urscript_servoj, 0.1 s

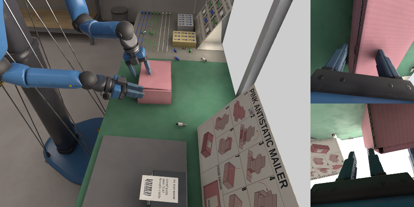R joints -10 -27 109 2 -14 -1, 458 -145 98, 91 17 -37, -18 98 1, 29. L joints -36 4 105 -10 -95 -55, 447 -5 94, 29 0 -96, 96 2 29, 66. Torso joints 816. Base. Camera 568 -814 731, -5 69 -72, 100 8 1
servoj([-0.1790, -0.4736, 1.9097, 0.0332, -0.2427, -0.0194]) # right
rq_move(175) # right
servoj([-0.6306, 0.0707, 1.8287, -0.1710, -1.6606, -0.9529]) # left
rq_move(77) # left
set_torso([0.816])
set_base([0.000, 0.000, 0.0000])

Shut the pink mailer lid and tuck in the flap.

servoj([-0.1796, -0.4733, 1.9079, 0.0332, -0.2467, -0.0212]) # right
servoj([-0.6178, 0.0844, 1.7941, -0.1472, -1.6671, -0.9594]) # left
set_base([0.000, 0.000, -0.0004])
